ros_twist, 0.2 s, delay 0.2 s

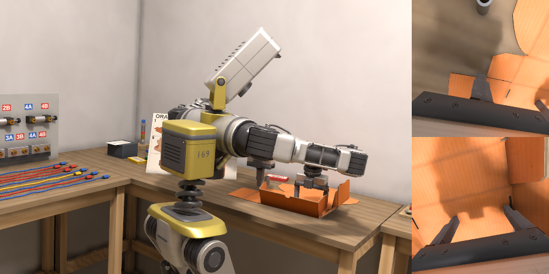R 466 -89 16, 10 3 -99, 33 -94 0, 100. L 435 162 33, 2 -3 -100, 34 -94 3, 0. Base. Camera -888 -1147 538, 60 78 -17, 80 -60 7

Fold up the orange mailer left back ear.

right_twist: {linear: {x: 0.000, y: 0.000, z: 0.000}, angular: {x: 0.00, y: 0.00, z: 0.00}}
right_gripper: {position: 0.100}
left_twist: {linear: {x: 0.002, y: 0.000, z: -0.001}, angular: {x: 0.00, y: 0.00, z: 0.00}}
left_gripper: {position: 0.000}
cmd_vel: {linear: {x: 0.000, y: 0.000}, angular: {z: 0.00}}
